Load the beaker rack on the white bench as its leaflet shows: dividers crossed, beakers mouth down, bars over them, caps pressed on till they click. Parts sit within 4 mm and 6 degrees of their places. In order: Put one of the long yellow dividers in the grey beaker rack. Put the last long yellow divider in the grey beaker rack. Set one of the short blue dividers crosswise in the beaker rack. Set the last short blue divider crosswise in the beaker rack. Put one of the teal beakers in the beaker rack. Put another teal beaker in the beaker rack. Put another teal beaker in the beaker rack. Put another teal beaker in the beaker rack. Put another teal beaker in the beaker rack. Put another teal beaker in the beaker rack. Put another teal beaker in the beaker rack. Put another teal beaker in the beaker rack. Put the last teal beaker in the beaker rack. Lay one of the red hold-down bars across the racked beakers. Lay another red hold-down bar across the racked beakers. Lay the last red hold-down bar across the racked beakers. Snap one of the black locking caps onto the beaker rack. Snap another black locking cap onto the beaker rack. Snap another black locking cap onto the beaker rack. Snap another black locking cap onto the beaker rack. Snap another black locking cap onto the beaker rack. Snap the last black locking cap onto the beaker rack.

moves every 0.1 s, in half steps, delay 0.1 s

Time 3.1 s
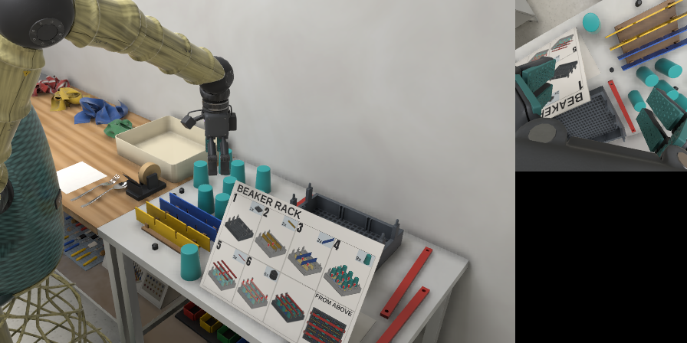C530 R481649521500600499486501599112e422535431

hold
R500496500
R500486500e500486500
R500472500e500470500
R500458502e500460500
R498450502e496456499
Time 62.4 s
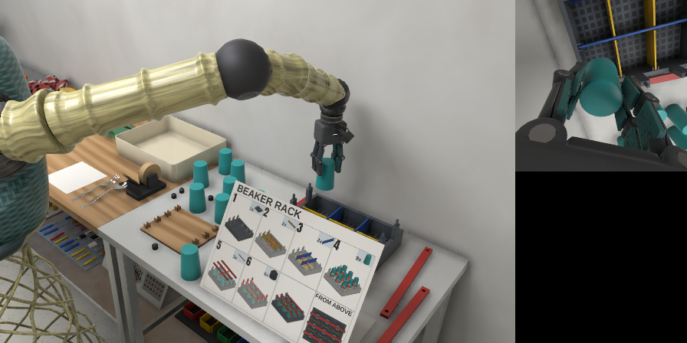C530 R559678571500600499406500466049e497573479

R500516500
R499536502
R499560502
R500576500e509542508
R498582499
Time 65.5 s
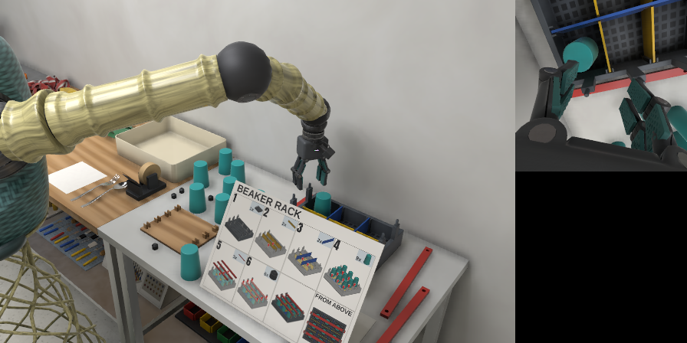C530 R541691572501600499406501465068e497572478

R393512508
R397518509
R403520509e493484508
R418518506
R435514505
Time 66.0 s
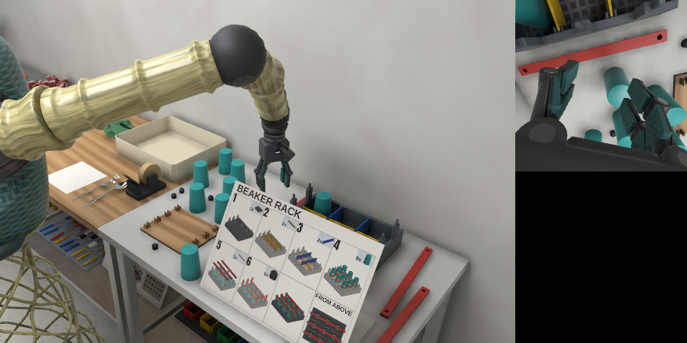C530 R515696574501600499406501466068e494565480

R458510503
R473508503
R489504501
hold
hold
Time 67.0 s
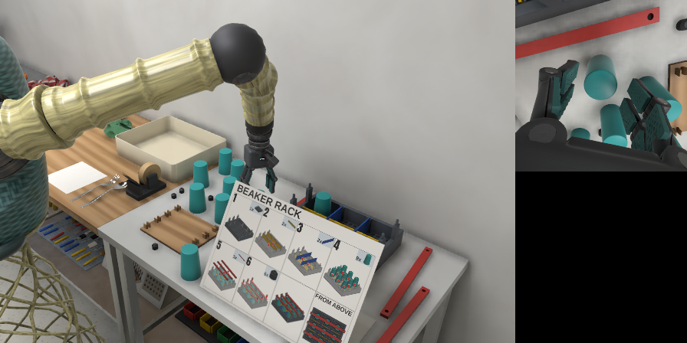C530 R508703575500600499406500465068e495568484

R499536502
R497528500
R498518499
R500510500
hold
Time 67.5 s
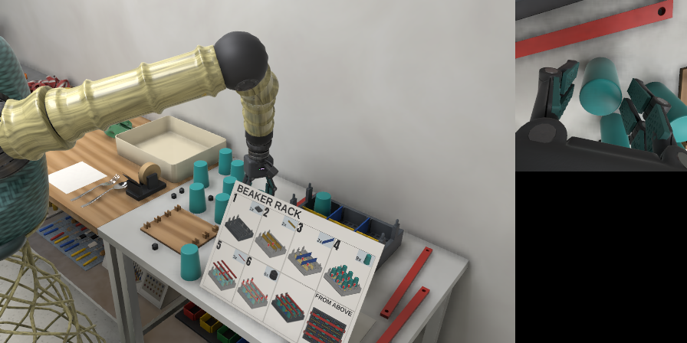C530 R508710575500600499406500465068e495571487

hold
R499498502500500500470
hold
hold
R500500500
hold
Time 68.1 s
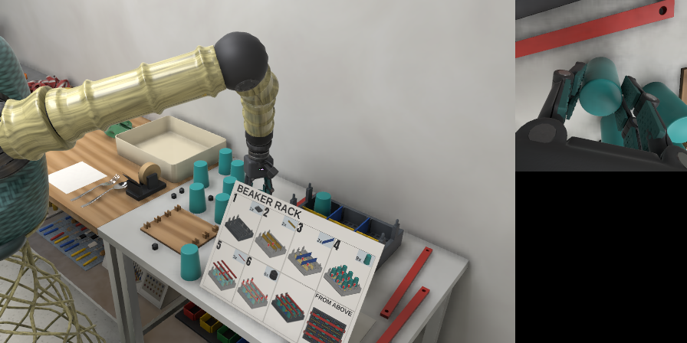C530 R508710575500600499406500465049e495571487

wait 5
R500502500
hold
hold
R500484500
R501462498e497484482
R507436498e493470471
R514420493e490462465
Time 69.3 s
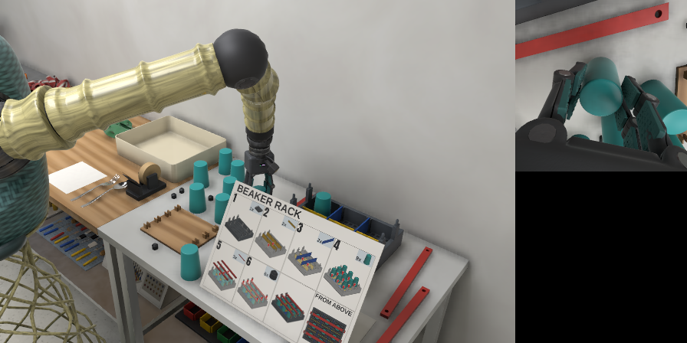C530 R509703575501600499406500465049e495567483

R531410492e490462460
R544412488e491470458
R558422484e494480461
R571432479e496488465
R579440478e498494469
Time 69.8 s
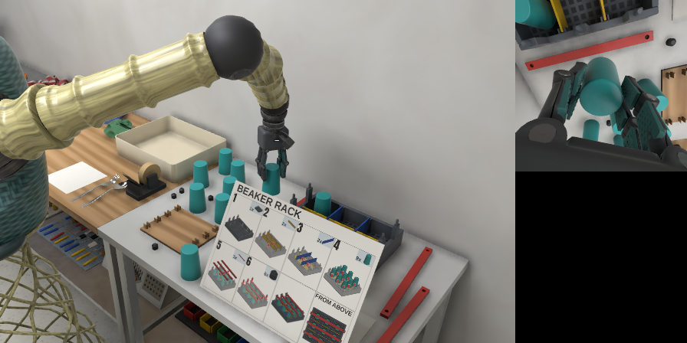C530 R522681571500600499406500465049e493560472

R583448477e501502474
R589456476e503508481
R590464475e505512488
R593474474e507516495
R596480474e507520501
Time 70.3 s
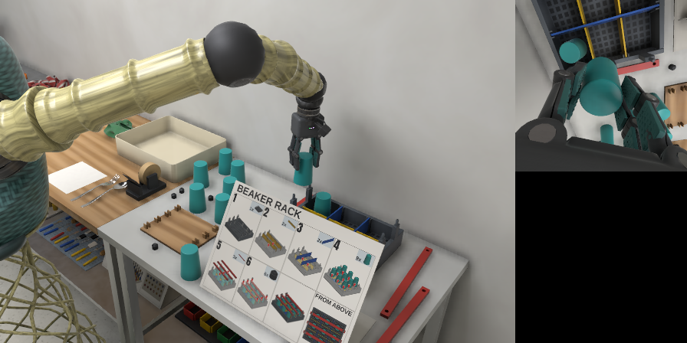C530 R547670564500600499406499466049e494563467

R596490474e509526508
R594500473e511532512
R590512475e513538519
R583524477e515544523
R561534484
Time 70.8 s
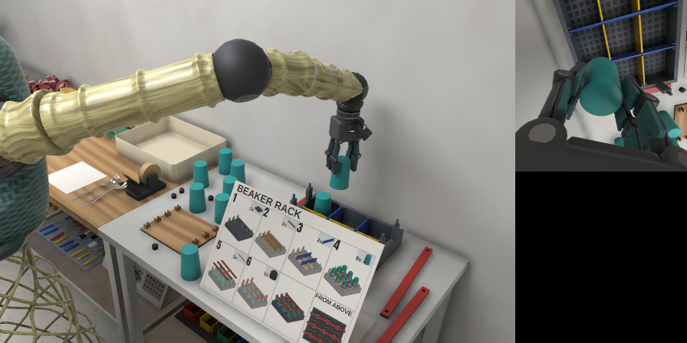C530 R572671557499600499406499466049e497573472

R538538490
R517532496
R504520501
R499508502
hold
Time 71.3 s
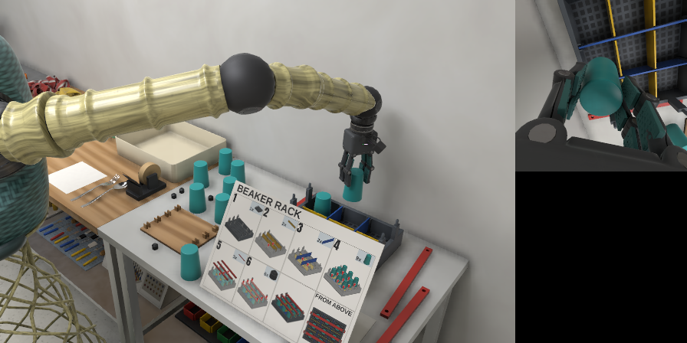C530 R578678555500600499406500466049e499578474

hold
hold
hold
R497498503
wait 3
R496516502
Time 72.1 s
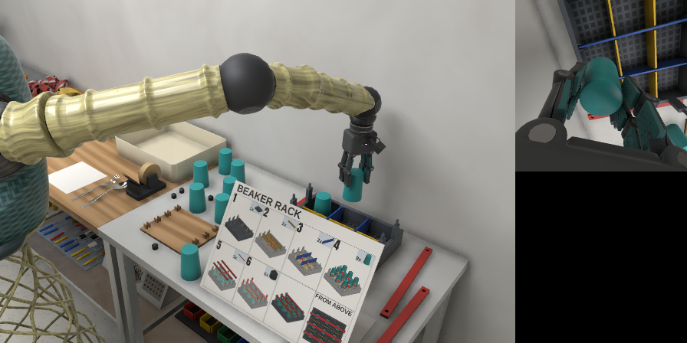C530 R577678555500600499406500466049e499578475

R496536502498500499500
R497562503
R500576503e508542512
R500582500e508548509
R500576500e507544511
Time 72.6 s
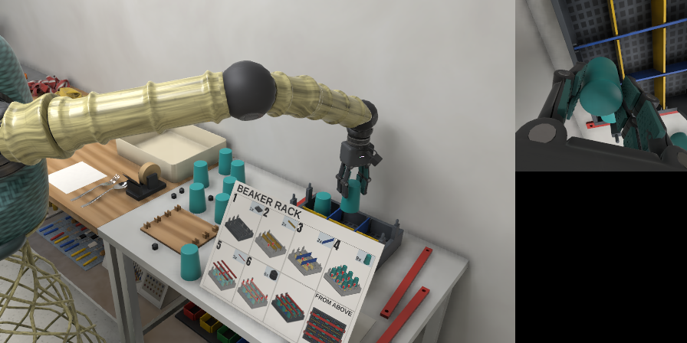C530 R577693556500600498406500465049e500587478

R497560500
R497546500
R497532500
R498526499
R500516500
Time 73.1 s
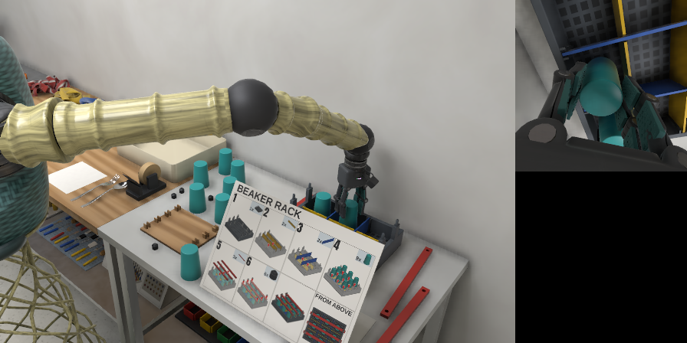C530 R577707556501600498406500465049e501594481

R499510502
hold
hold
R499502502500500500519
hold
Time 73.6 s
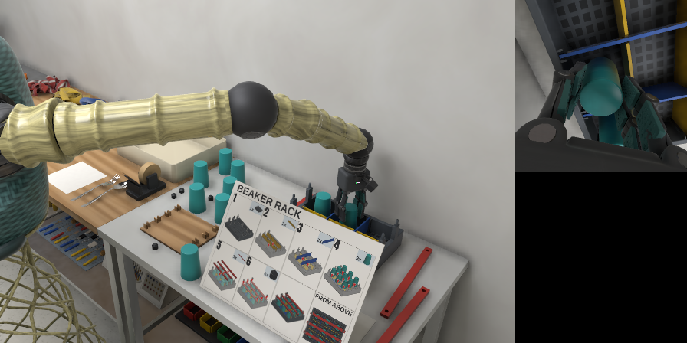C530 R577709556501600498406500465049e501595481

hold
hold
hold
hold
hold
R499480502
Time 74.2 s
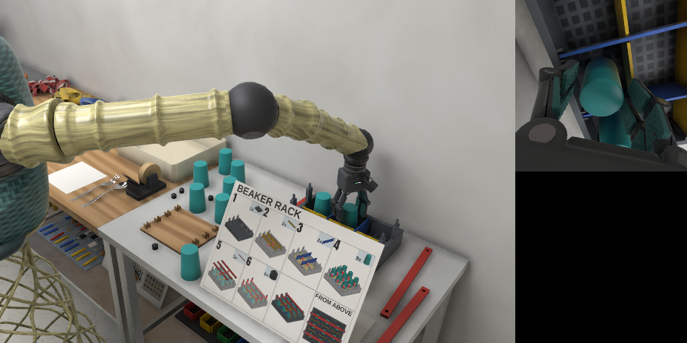C530 R577709556501600498406500465068e501595481

R497458500
R496438502
R493432505e496466483
R475444520
R454460535
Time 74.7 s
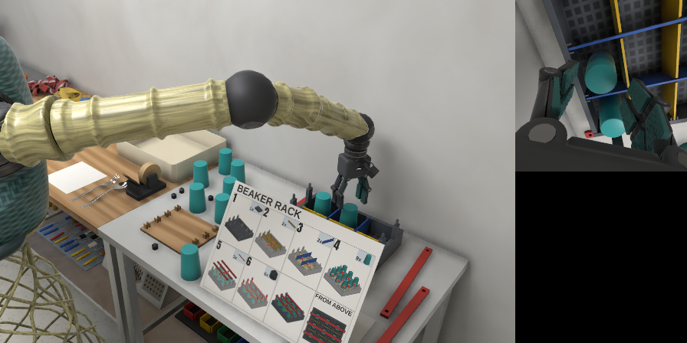C530 R575695557501600499406501466068e500586478

R434472552
R421480561
R413486568e490470523
R414492569e492480528
R416500567e491482532
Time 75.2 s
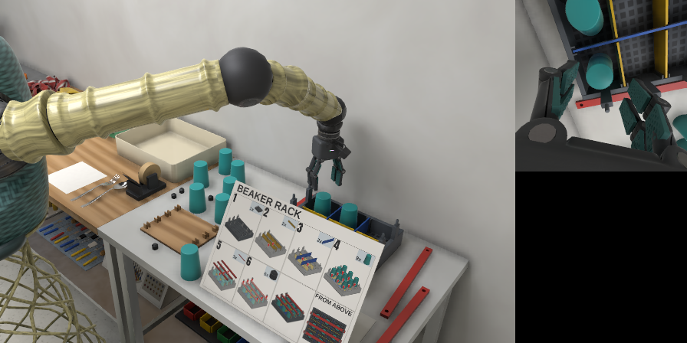C530 R554690574502600498406501466068e497577483

R416502567
R414502566
R413504568e489486543
R413506568502500501500
R417508566
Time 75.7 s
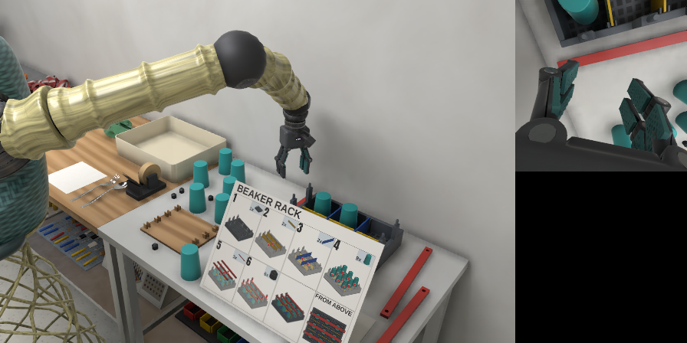C530 R531692592501600499406501466068e494572495

R416510565e484492555
R414510566e484496555
R414510566e483498557
R417510566
R417514563
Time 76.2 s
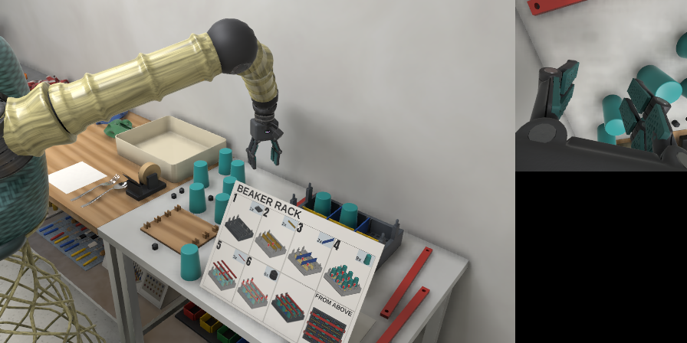C530 R508695610501600499406501466068e489570512

R420512563e478502560
R433510553
R449508541
R467504527
R480502514
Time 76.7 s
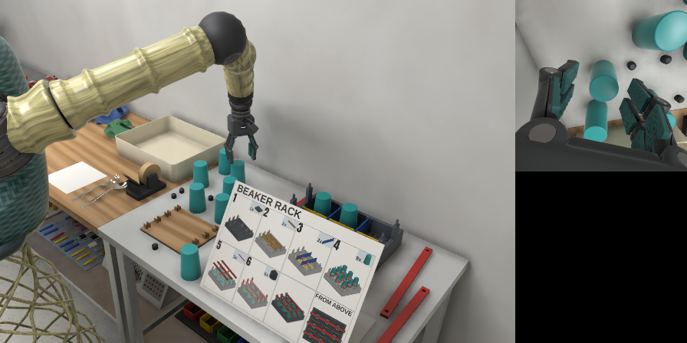C530 R491698623501600499406501466068e483570525

R492500506
hold
R500500500
hold
hold
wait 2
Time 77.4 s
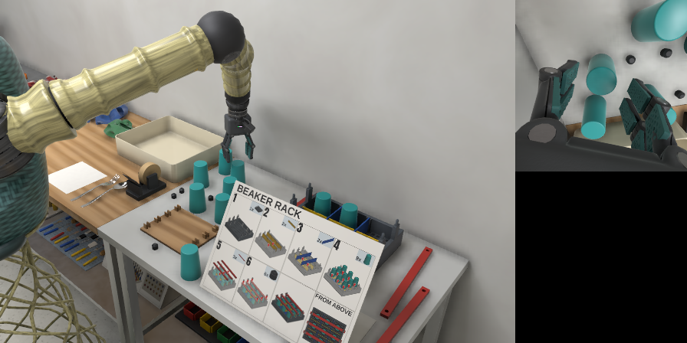C530 R490698624501600499406501466068e483570526

R501500498
hold
hold
hold
R496516502
R496534502
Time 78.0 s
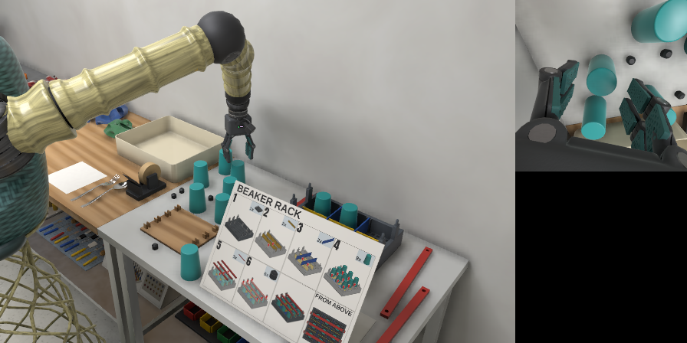C530 R490699623501600499406501466068e483570526

R497544503e505532510
R499542502
R498534499
R498524499
R500518500
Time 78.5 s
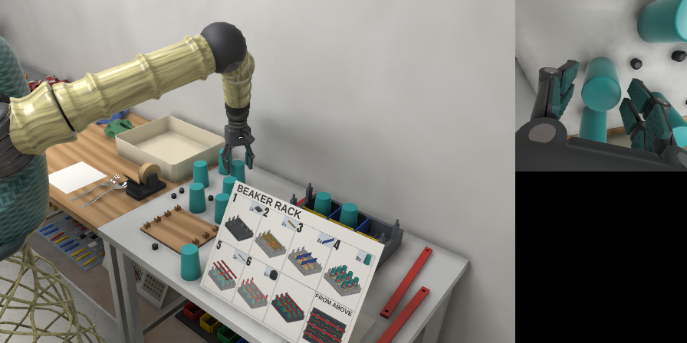C530 R490709623501600499406500466068e484577529

R500512500
hold
hold
R499498502500500500470
hold
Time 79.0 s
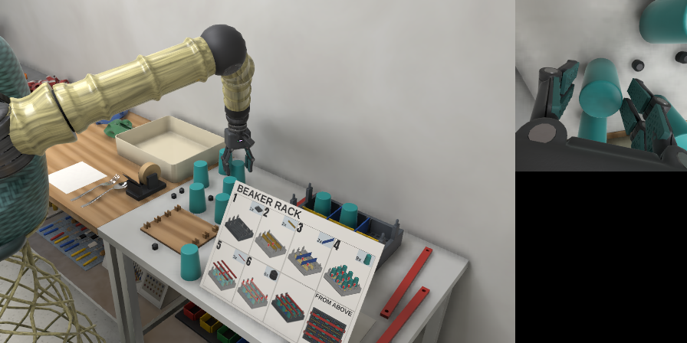C530 R490711624501600499406501466068e484578529

R500500500
hold
hold
hold
R500480500500500500490
R505460497
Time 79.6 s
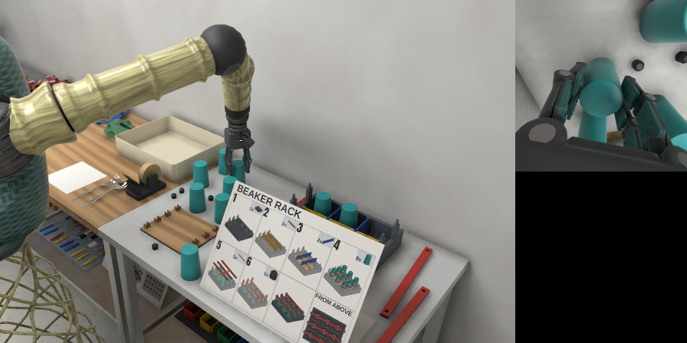C530 R490710623501600499406500466048e484577529

R523444483
R539442467e516472448
R556442453
R568448445
R574452442
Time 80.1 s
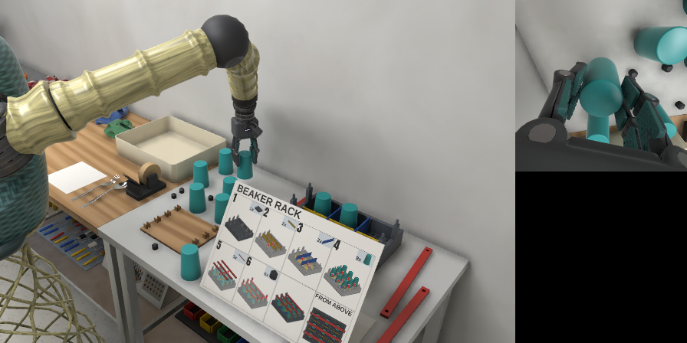C530 R500696615501600500406501465048e487568515

R575456440e520488430
R576460439e519494432
R579464439e515494436
R579468439e514498441
R577468437
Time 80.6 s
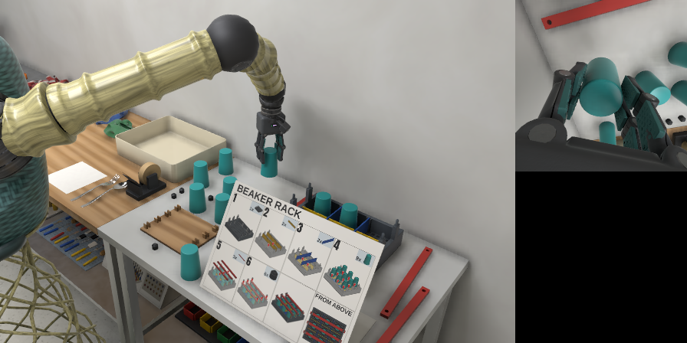C530 R521684599500600500406500466048e492566497

R577470437
R577472437
R577474437e510508451
R582476436e510514451
R582478436e508514457
